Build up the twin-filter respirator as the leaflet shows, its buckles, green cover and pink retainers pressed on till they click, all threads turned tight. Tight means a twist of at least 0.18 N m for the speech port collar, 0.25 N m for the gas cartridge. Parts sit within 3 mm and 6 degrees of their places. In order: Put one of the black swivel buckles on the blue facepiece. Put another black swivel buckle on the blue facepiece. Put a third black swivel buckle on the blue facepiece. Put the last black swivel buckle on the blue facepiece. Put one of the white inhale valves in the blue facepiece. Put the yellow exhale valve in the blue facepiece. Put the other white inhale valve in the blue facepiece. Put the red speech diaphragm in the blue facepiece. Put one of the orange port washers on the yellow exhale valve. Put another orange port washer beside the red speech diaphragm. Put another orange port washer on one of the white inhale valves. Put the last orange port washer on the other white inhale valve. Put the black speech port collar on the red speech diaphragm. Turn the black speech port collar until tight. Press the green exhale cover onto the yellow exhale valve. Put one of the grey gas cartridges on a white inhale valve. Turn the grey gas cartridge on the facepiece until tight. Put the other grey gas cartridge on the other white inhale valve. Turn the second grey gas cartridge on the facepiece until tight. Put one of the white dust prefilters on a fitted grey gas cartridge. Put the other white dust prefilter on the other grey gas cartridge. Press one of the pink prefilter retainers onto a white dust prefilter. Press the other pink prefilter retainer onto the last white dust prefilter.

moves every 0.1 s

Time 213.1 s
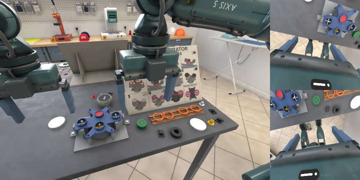C533 R507549311500600500596500527110e580508314 L442558308500600500596500528110e385513260 E483533

hold
E510507
E532523
E557540
E567547
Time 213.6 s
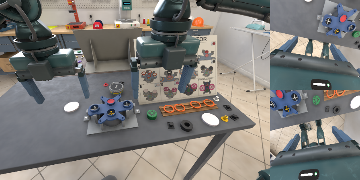C539 R518547310500600500599500514110e592506302 L454556316500600500599500515110e391511277 E491539

E554538
hold
hold
hold
hold
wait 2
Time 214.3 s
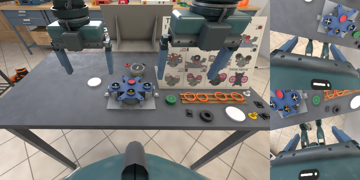C545 R530545307500600500600500499110e601504289 L467554323500600500600500500110e399509293 E500545

hold
R500498500 L500498500
R500494500e500494500 L500494500e500494500
R500487500e500487500 L500487500e500487500
R500482500e500481500 L500482500e500481500
R500477500e500479500 L500478500e500479500
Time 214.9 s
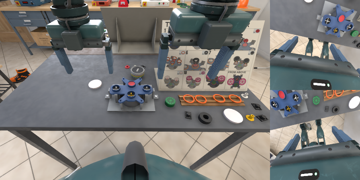C545 R530544307500600500600500499110e601504289 L467554323500600500600500500110e399509293 E500545

R500474500e499477500 L500474500e501477500
R500475500e499477500 L500475500e501477500
R500478500e500478500 L500477500e500478500
R500479500e500478500 L500479500e500478500
R500479500e500478500 L500479500e500479500
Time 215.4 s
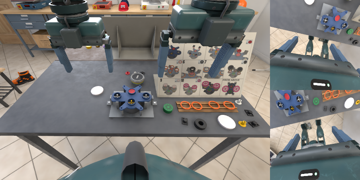C545 R530543307500600500600500499110e601503289 L467552323500600500600500500110e399509293 E500545

R500478500e500479500 L500478500e500479500
R500478500e500479500 L500478500e500479500
R500480500e500479500 L500480500e500479500
R500481500e500479500 L500480500e500479500
R500480500e500479500 L500480500e500479500
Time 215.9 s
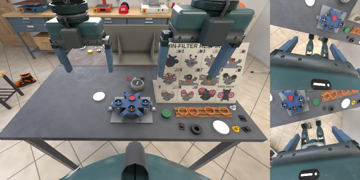C545 R530543307500600500600500499110e601503289 L467552323500600500600500500110e399509293 E500545

R500478500e500479500 L500478500e500479500
R500479500e500479500 L500479500e500479500
R500479500e500479500 L500479500e500479500
R500479500e500479500 L500480500e500479500
R500480500e500480500 L500480500e500480500
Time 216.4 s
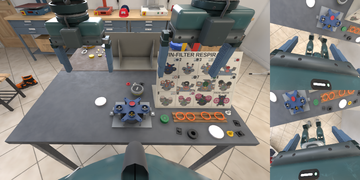C545 R530543307500600500600500499110e601503289 L467552323500600500600500500110e399509293 E500545

R500482500e500481500 L500482500e500481500
R500487500e501483501 L500487500e499483501
R500493500e501489501 L500494500e499489501
hold
hold
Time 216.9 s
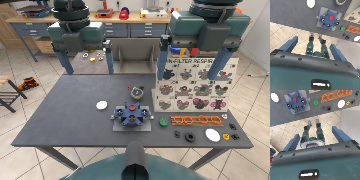C545 R530545307500600500600500499110e601504289 L467555323500600500600500500110e399510294 E500545

L500499500
R500499500
R500500500500500500460
R505504500500502500460
R513511501500506500460
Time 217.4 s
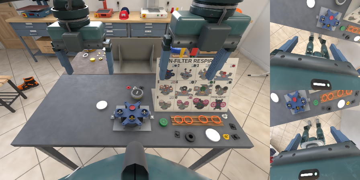C545 R531546307500600500600500498096e602504289 L467554323500600500600500500110e399509294 E500545

R525520502500509500460
R534528503500511500460
R542535503500512500460
R546538503500512500460e535528472
R547539504500511500467e532527468
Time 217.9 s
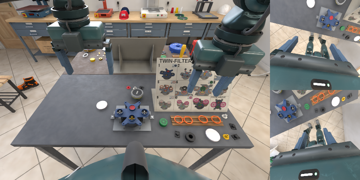C545 R549561309500600500598500478051e617516279 L467554323500600500600500500110e399509293 E500545

R547539504500511500500
R547539504500511500500
R547539504500512499500
R547539504500512499500
R547539504500513499500
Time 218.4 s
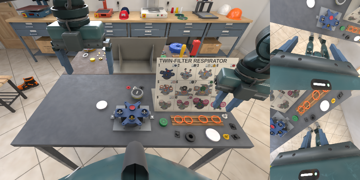C545 R574582311500600500591500459027e630531261 L467554323500600500600500500110e399509293 E500545

R547539504500513500500
R547539503501512500500
R548539504501512500500
R546538504500511499500
R547540504500511499500
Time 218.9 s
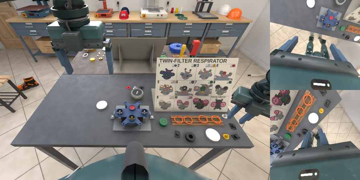C545 R599603312500600500579500439027e634540247 L467554323500600500600500500110e399509294 E500545

R545540504500511500500
R545541504501512500500
R542541503501511500500
R532536503500510499500
R521531502500509499500
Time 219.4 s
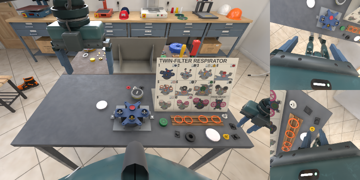C545 R621624314500600500566500425027e634542245 L467554323500600500600500500110e399509294 E500545

R511524502500506500500
R505517501
R501509501
hold
R499500500
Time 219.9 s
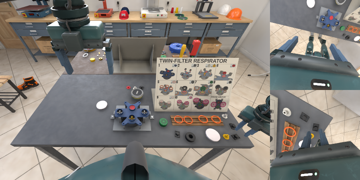C545 R624632314500600500562500421027e633543248 L467554323500600500600500500110e399509293 E500545

hold
hold
R500501500501500500492
R500509499
R500518497500500500500e500500508
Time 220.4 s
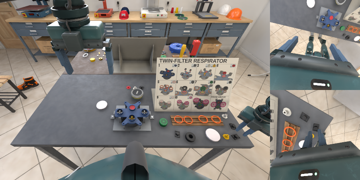C545 R624633314500600501562501421019e633543248 L467554323500600500600500500110e399509294 E500545

R500521498e499499511
R500519500
R500515500
R500511499
hold
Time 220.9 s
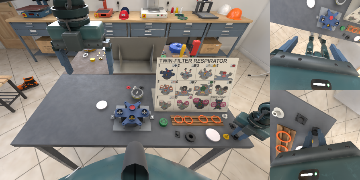C545 R624642313500600500562500421019e632543253 L467554323500600500600500500110e399509293 E500545

R500502500
R500501500500500500489
hold
hold
hold
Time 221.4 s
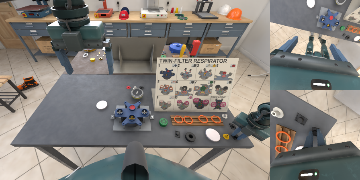C545 R624642313500600500562500421014e632543253 L467554323500600500600500500110e399509294 E500545

hold
hold
R500492500
R498483500500498500500
R487475504500493500500
R473472508500489500500
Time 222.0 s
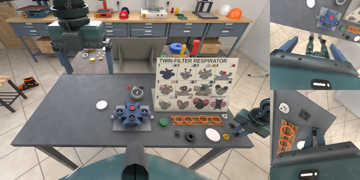C545 R620635314500600501567501425014e633542251 L467554323500600500600500500110e399509294 E500545

R457474514500486500500
R447480517500485500500
R443487517499485500500
R442490518500485500500
R440492518500485500500
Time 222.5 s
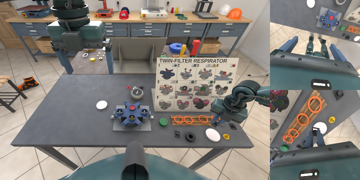C545 R592626323500600500584500446014e629541263 L467554323500600500600500500110e399509294 E500545

R439493518500485501500
R441494517500485501500e476497545
R440494518500485501500e471495545
R441494518500485500500
R440494518500484500500
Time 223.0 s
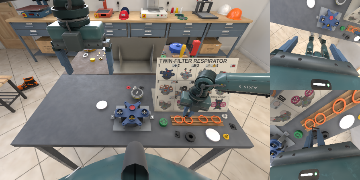C545 R560623333500600500596500471014e616540287 L467554323500600500600500500110e399509294 E500545

R440494518500484500500
R440493518500484501500
R440494518500485501500e454500533
R440494518501485500500e451499530
R440493519501485500500e449500526
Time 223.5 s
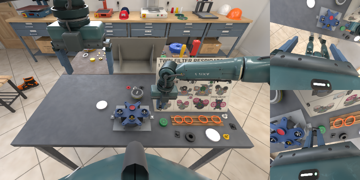C545 R529620343500600500600500499014e592540306 L467554323500600500600500500110e399509293 E500545

R441494518500485501500
R440495519500485501500
R440495518501485500500
R443498517501485500500
R447501516501485500500
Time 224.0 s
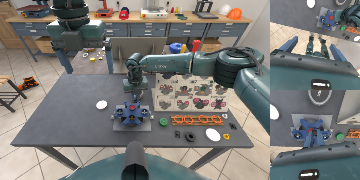C545 R498617353500600500596500527014e562543314 L467554323500600500600500500110e399509294 E500545

R457506513500485501500
R471511509500488500500
R486514506501493500500
R496512503
R501507501
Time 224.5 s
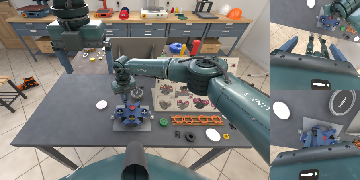C545 R487623356500600500591500540014e545549313 L467554323500600500600500500110e399509293 E500545

hold
R501500500500500500500
R500500500
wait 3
R501502503
R502504505500501500500
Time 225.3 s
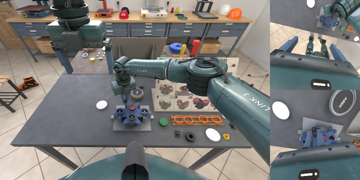C545 R487623356500600500591500540014e545549313 L467554323500600500600500500110e399509294 E500545

R501506504
R500506502500501500500
R500506500
R500506500
R500505499
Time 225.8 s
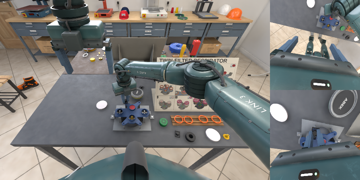C545 R488626357500600500592500539014e544551312 L467554323500600500600500500110e399509293 E500545

R501503499
R502503500
R502504501
R501507501
R500509500
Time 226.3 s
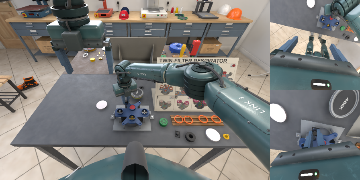C545 R488628358500600500592500539014e544552312 L467554323500600500600500500110e399509294 E500545

R500513500
R499517499
R499518499
hold
hold
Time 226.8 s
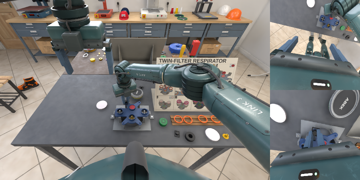C545 R488628358500600500592500539014e543553313 L467554323500600500600500500110e398509294 E500545

R499509499
R499502500499500501510
R499501499499500501507
hold
R501501500
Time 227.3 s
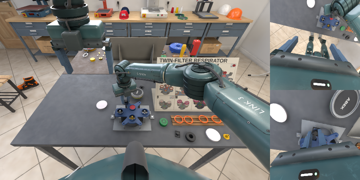C545 R488628357500600500592500539021e544552312 L467554323500600500600500500110e399509294 E500545

R501501500500500500500
hold
hold
R501492500
R504483500500501500507
R516478497500505500500
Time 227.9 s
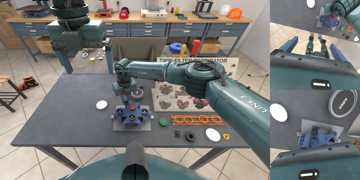C545 R488625357500600500592500539021e545550313 L467554323500600500600500500110e399509293 E500545

R532481493500509500500
R549487491500511500500
R558494489500511500500e559485498
R561499488499511500500
R562500487499511500500
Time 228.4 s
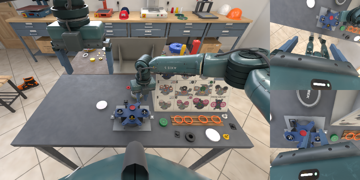C545 R513619352500600501598500521028e573543312 L467554323500600500600500500110e399509293 E500545

R562503487499510500500
R562503488500510499500
R561503488500510499500
R560502488499510500500
R560503488499511500500e543496471
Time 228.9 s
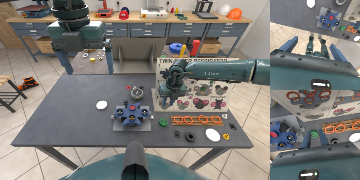C545 R545621345500600500600500503028e600541301 L467554323500600500600500500110e399509294 E500545

R561503488500511500500e540496468
R561503488500511499500e537498466
R561503488500510499500e534500465 L500500500
R562503487499510500500e531500464
R560502488499510500500e527500465
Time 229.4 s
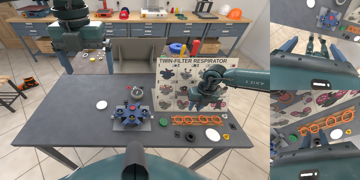C545 R577622339499600500599501483028e619540283 L467554323500600500600500500110e399509294 E500545

R562502488500511499500e522501466
R561503488500510499500e519501467
R561504488500510500500e516501469
R561505488500510500500
R559507489500511500500
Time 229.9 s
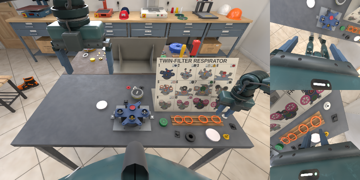C545 R609624332499600500594501465028e629541265 L467554323500600500600500500110e399509294 E500545

R554509489500511499500
R542512492500509499500
R529515494500508500500
R514515498500505500500
R505513499
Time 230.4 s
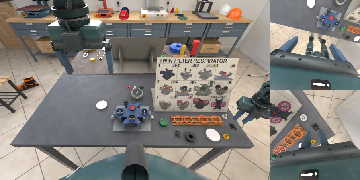C545 R629630328499600500587501451028e630543260 L467554323500600500600500500110e399509294 E500545

R500508500
hold
hold
hold
hold
R499509499500500500492
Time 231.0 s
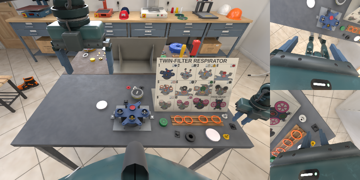C545 R629632328500600500587500451028e630543261 L467554323500600500600500500110e399509294 E500545

R499519498
R499523498
R500520499
R500515500
R500510500
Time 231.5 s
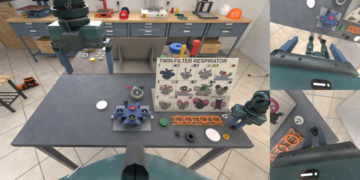C545 R629642327500600500587500451020e629546264 L467554323500600500600500500110e399509294 E500545

R500505500
hold
hold
R500503500500500500489
hold
hold
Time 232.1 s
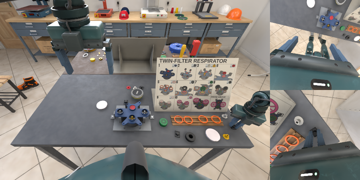C545 R629642327500600500587500451014e629547265 L467554323500600500600500500110e399509294 E500545

hold
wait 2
R499495500
R496487501
R484480504500499500500e502490497
R468478507e499490504
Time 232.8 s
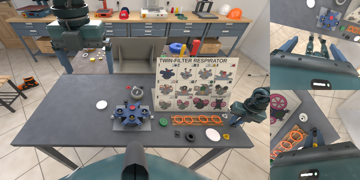C545 R624636328500600501588500452014e629544264 L467554323500600500600500500110e399509294 E500545

R455481511500498500500
R447486513
R442489514499498500500
R442490514500498501500
R442491514500498501500e484496530
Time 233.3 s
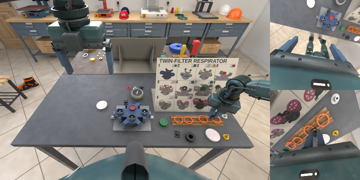C545 R596630335500600500589500454014e625543273 L467554323500600500600500500110e399509293 E500545

R442492513500498500500
R442491514500498500500
R442491514500498501500
R442492514500498501500
R443492513500498500500
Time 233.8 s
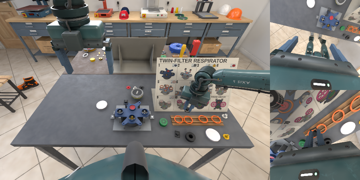C545 R565625343500600500591500458014e613541290 L467554323500600500600500500110e399509293 E500545

R443492513500498500500e465496532
R442492514
R442492514500498500500
R442492514500498500500
R442492514500498501500
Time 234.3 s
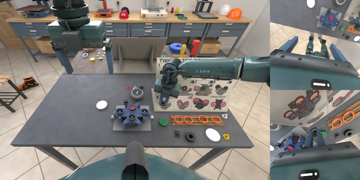C545 R534621351500600500592500461014e592541306 L467554323500600500600500500110e399509293 E500545

R443493514500498501500
R445496513501498500500
R448500512501498500500
R458505510
R471510507500499501500
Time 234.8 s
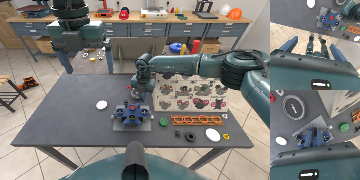C545 R509621357500600500593500463014e568544313 L467554323500600500600500500110e399509294 E500545

R486513503500499500500
R497512501
R501508500
hold
hold
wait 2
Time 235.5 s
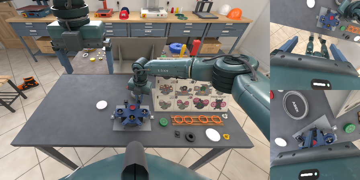C545 R507625357500600500593500464014e563548314 L467554323500600500600500500110e399509293 E500545

hold
hold
R500500501500495500500
R501501501500490500500
R501502500500492500500
R501502500
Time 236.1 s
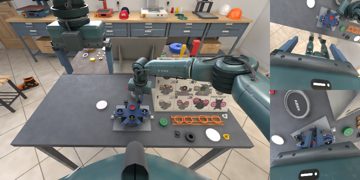C545 R507625358500600500596500473014e563548314 L467554323500600500600500500110e399509293 E500545

R500503500
R500504500
R500505499
R501504498
R501504499
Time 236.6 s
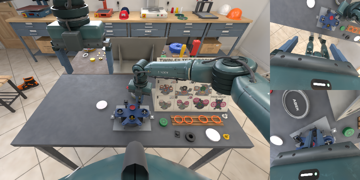C545 R507627357500600500596500473014e563549313 L467554323500600500600500500110e399509293 E500545

R501504501
R501507501
R501509501
R500513501
R500517501
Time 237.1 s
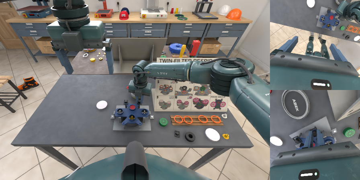C545 R507628358500600500596500473014e562550314 L467554323500600500600500500110e399509294 E500545

R500517500
hold
hold
R500509501
R500502501500499500510
R500501501500500500507
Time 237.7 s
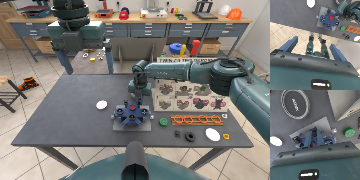C545 R507628358500600500596500474016e562550314 L467554323500600500600500500110e399509294 E500545

hold
hold
hold
hold
R500492500 L501506507500493500460
